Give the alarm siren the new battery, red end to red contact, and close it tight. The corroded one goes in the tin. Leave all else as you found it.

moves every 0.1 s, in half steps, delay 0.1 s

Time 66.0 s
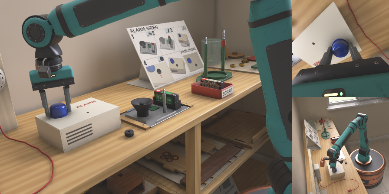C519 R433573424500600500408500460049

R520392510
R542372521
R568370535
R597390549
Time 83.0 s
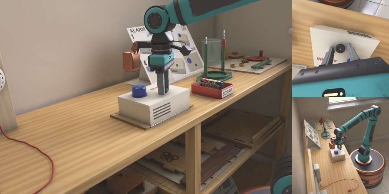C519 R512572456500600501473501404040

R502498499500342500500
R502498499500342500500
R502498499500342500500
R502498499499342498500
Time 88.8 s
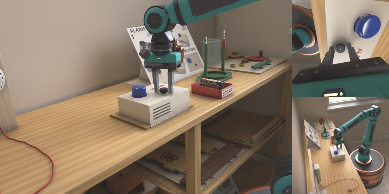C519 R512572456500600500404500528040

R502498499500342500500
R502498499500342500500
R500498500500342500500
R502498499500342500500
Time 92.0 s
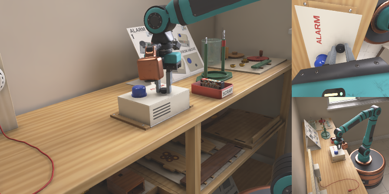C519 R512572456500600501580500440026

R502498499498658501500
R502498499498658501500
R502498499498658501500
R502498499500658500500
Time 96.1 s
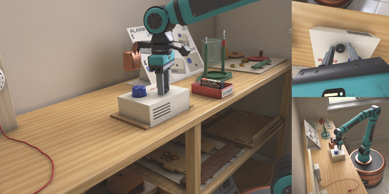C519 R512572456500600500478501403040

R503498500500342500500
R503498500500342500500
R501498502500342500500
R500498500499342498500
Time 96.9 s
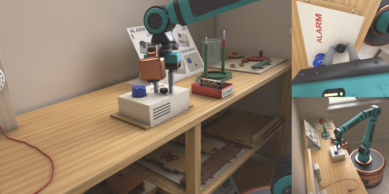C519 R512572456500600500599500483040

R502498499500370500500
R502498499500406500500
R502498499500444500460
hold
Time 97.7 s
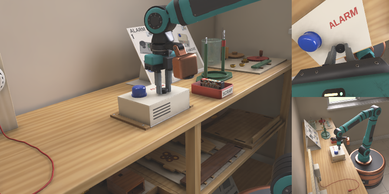C519 R512572456499600500586500552026

R502498499500580500500
R502498499500622500500
R502498499500644500500
R502498499500654500500
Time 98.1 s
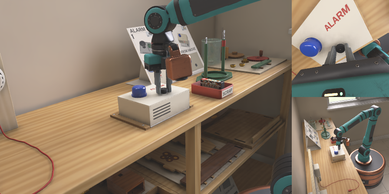C519 R512572456500600500599500516026

R502498499500656500500
R502498499500658500500
R502498499500658500500
R502498499500658500500
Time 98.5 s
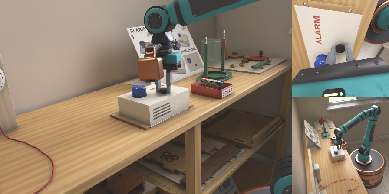C519 R512572456500600501580500440026

R502498499498658501500
R502498499498658501500
R502498499498658501500
R502498499500658500500
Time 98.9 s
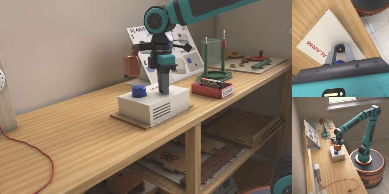C519 R512572456500600500511500401026

R502498499500658500500
R502498499501658502500
R502498499501658502500
R502498499501658502500
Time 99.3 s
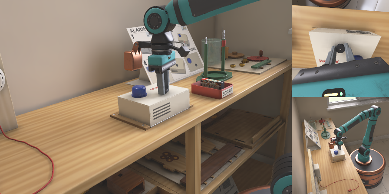C519 R512572456500600500436500423026

R502498499501658502500
R502498499501658502500
R502498499500658500500
R502498499500658500500
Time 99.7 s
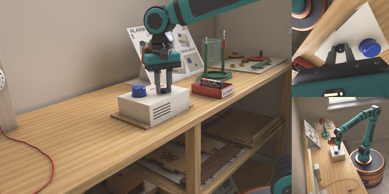C519 R512572456500600500400500494026

R502498499500658500500
R502498499501658502500
R502498499501658502500
R502498499501650502500
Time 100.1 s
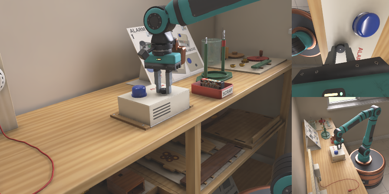C519 R512572456500600500427500568026

R502498499501636502500
R502498499501604502500
R502498499501564502514
hold
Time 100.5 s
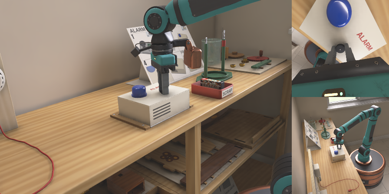C519 R512572456500600500486500599026

hold
hold
hold
R500498500500500500500
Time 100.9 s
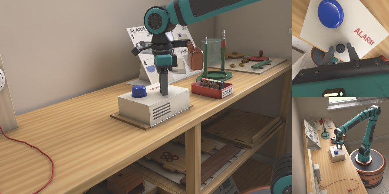C519 R512572456500600501494499600040

hold
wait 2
R503498500500492500500
R503498500500454500500
R502498499500410500500
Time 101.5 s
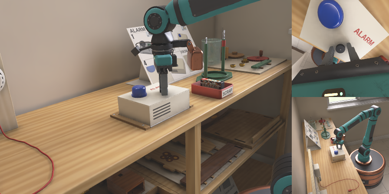C519 R512572456500600500493500600040

R502498499500374500500
R502498499500354500500
R502498499500346500500
R502498499500342500500
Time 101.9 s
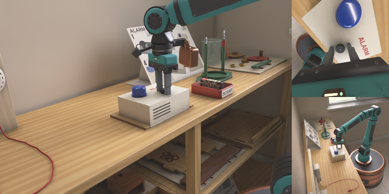C519 R512572456500600500437500578040

R502498499500342500500
R502498499500342500500
R502498499501342502500
R502498499501342502500
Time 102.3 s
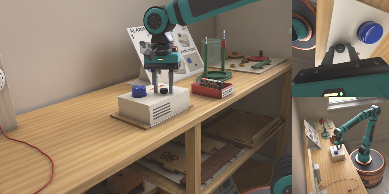C519 R512572456500600500400500508040

R502498499501342502500
R503498500500342500500
R503498500500342500500
R503498500500342500500
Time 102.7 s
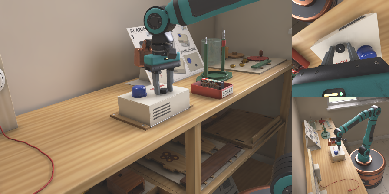C519 R512572456500600500426500433040

R502498499500342500500
R502498499500342500500
R502498499500342500500
R502498499500342500500
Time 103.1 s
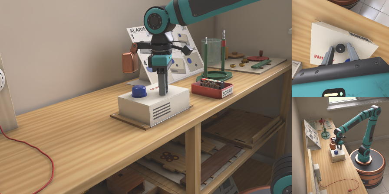C519 R512572456500600501498501400040

R502498499500342500500
R502498499500342500500
R502498499499342498500
R502498499499342498500
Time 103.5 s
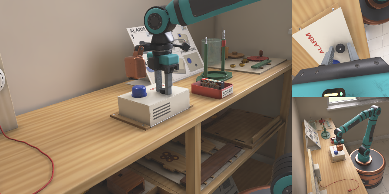C519 R512572456500600501571501430040

R502498499499342498500
R500498500500342500500
R502498499500354500500
R503498500500370500500
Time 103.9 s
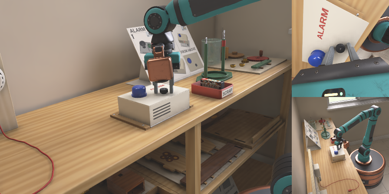C519 R512572456500600500600500503040

R503498500500406500500
R502498499500444500460
hold
hold
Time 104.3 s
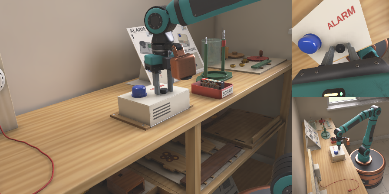C519 R512572456499600500587501550027

hold
R502498499502502499500
R502498499502536499500
R502498499500580500500
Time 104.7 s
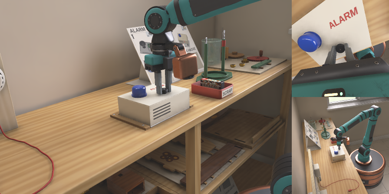C519 R512572456499600500586500551026

R502498499500622500500
R502498499500644500500
R502498499500652500500
R502498499500656500500
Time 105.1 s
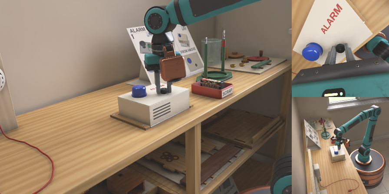C519 R512572456500600500600500496026

R502498499500658500500
R502498499500658500500
R502498499500658500500
R502498499498658501500
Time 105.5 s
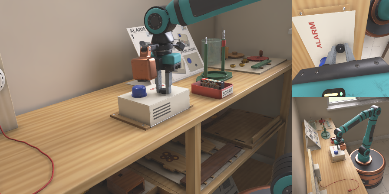C519 R512573456500600501566501425026

R502498499498658501500
R502498499498658501500
R502498499498658501500
R502498499500658500500
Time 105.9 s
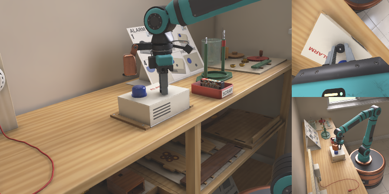C519 R512573456500600500491500400026

R502498499500658500500
R502498499500660500500
R502498499500660500500
R502498499500658500500
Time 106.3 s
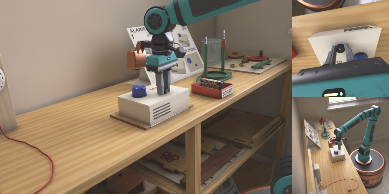C519 R512573456500600500422500438026

R502498499500658500500
R502498499501658502500
R502498499501658502500
R502498499501658502500
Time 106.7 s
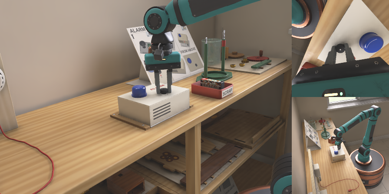C519 R512573456500600500401500515026

R502498499501658502500
R502498499500658500500
R502498499500650500500
R502498499501636502500
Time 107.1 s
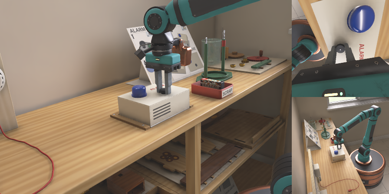C519 R512573456500600500442500582026

R502498499501604502500
hold
R502498499498532501500
hold
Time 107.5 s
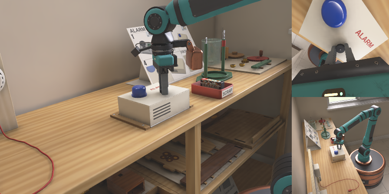C519 R512573456500600501490499600026

hold
R502498499500504500500
hold
hold
R502498499500502500514
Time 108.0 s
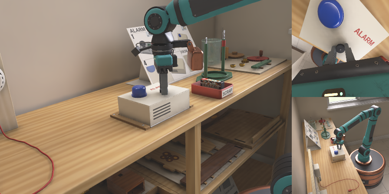C519 R512573456500600500493500600026

hold
hold
hold
hold
R502488499
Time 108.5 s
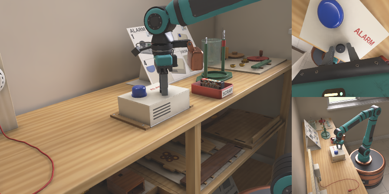C519 R512573456500600500494500600040

R502474499
R502448499
R502420499500500500530
R500398500
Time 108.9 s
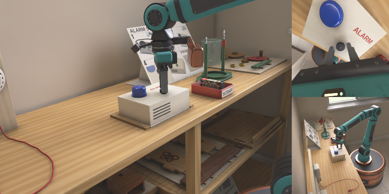C519 R512567456500600500494500600048

R502386499
R502394499
R502414499
R502442499
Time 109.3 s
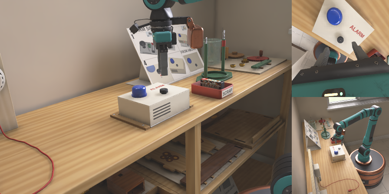C519 R512552456500600500494500600070

R502466499
hold
hold
hold
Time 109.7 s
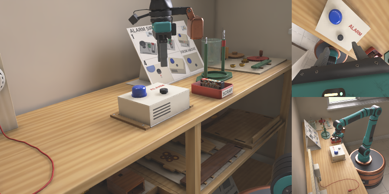C519 R512548456500600500494500600070

hold
hold
hold
hold
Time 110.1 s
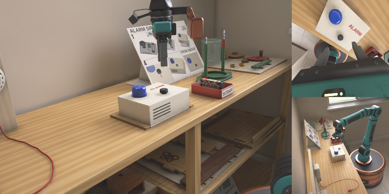C519 R512548456500600500494500600070

hold
hold
hold
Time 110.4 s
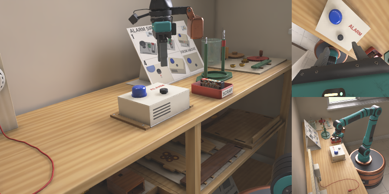C519 R512548456500600500494500600070

hold
hold
hold
hold
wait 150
done
